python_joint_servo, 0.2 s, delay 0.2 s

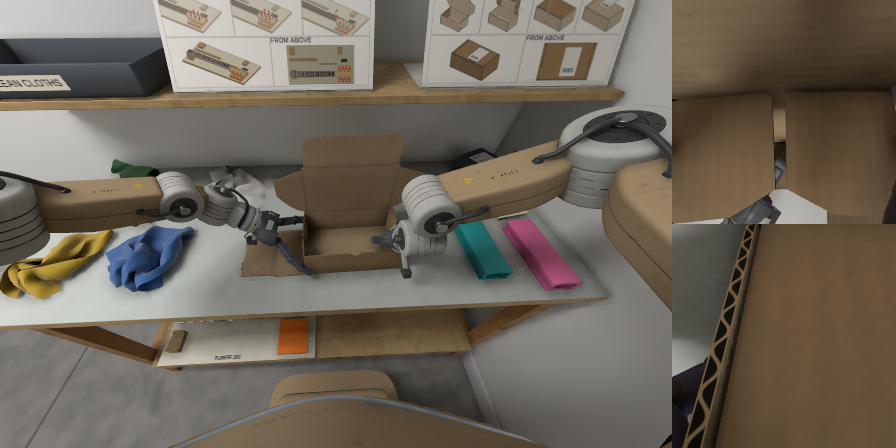R joints 96 16 -117 108 -67 -41 92, 473 -172 811, 59 -5 -81, 3 100 -4, 6, tips 0 -16 131, 0 6 128. L joints 87 29 -113 82 -20 26 -25, 455 51 830, 1 -77 -64, 100 1 0, 126, tips 0 80 143, 0 -83 141. Torso joints 443. Base. Head -3 49. Camera 104 -1 1309, 66 -4 -75, -5 -100 0
right.servo_j([1.672, 0.279, -2.047, 1.881, -1.174, -0.709, 1.607])
right.gripper.move(0.006)
right.move_thumb(0.000, -0.016, 0.131)
right.move_index(0.000, 0.006, 0.128)
left.servo_j([1.519, 0.498, -1.973, 1.423, -0.354, 0.448, -0.444])
left.gripper.move(0.126)
left.move_thumb(0.000, 0.080, 0.143)
left.move_index(0.000, -0.083, 0.141)
torso.move(0.443)
base.move(0.000, 0.000, 0.000)
head.move(-0.051, 0.852)

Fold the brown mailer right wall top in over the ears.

right.servo_j([1.690, 0.342, -2.016, 1.864, -1.099, -0.588, 1.482])
right.gripper.move(0.000)
right.move_thumb(0.000, 0.001, 0.121)
right.move_index(0.000, -0.009, 0.119)
left.servo_j([1.534, 0.526, -1.977, 1.441, -0.363, 0.468, -0.454])
left.move_thumb(0.000, 0.093, 0.134)
left.move_index(0.000, -0.095, 0.133)
